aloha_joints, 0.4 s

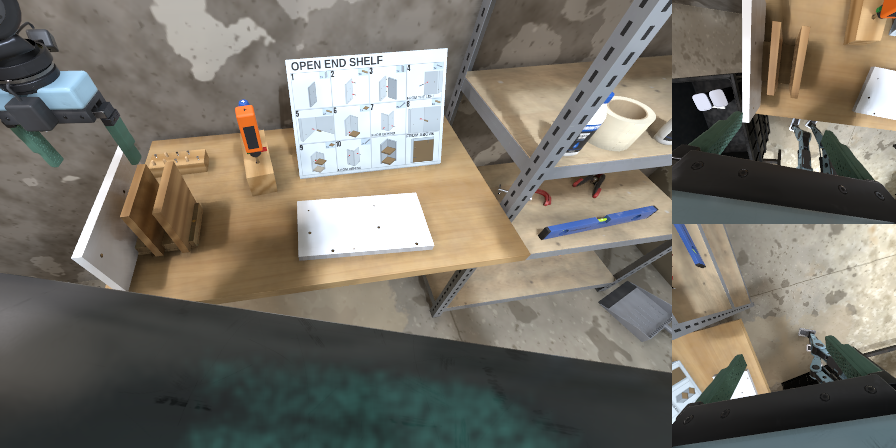R joints 105 80 -83 115 -84 101 -70, 359 -425 320, 0 -1 -100, -96 -27 0, 110. L joints 76 71 -50 105 87 -110 43, 401 437 311, -1 1 -100, 20 -98 -1, 110. Torso joints 511. Base. Head 9 53. Camera 95 12 627, 59 9 -80, 15 -99 0
[1.328, 1.237, -0.872, 1.831, 1.520, -1.915, 0.744, 1.00, 1.839, 1.396, -1.454, 2.003, -1.466, 1.771, -1.225, 1.00, 0.511, 0.000, 0.000, 0.000, 0.149, 0.929]

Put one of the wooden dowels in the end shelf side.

[1.329, 1.240, -0.871, 1.838, 1.523, -1.917, 0.748, 1.00, 1.840, 1.400, -1.453, 2.005, -1.464, 1.773, -1.227, 1.00, 0.511, 0.102, 0.028, -0.107, 0.149, 0.929]
